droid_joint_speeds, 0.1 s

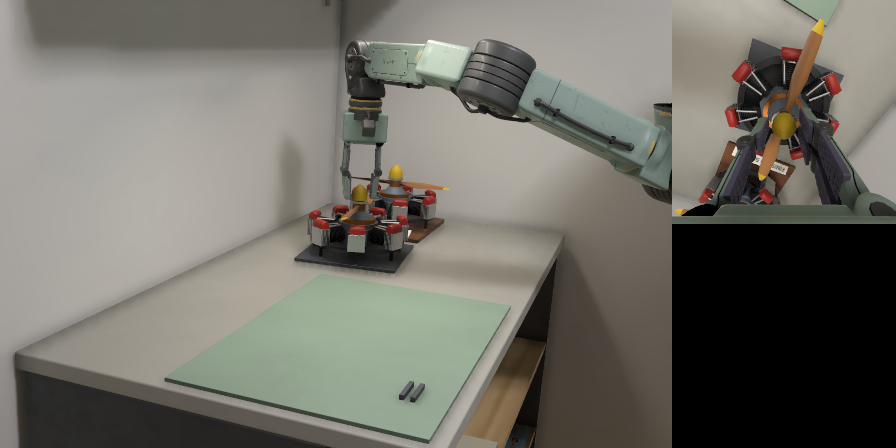R joints -37 113 95 81 67 89 -159, 799 -46 135, 0 0 -100, 89 45 0, 38. Torso joints 619. Base. Camera 262 1408 442, 36 -90 -24, -92 -38 5

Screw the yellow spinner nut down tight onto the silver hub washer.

[0.00, 0.00, 0.00, 0.00, 0.00, 0.00, -0.03, 0.68, 0.000, 0.000, 0.000, 0.00]
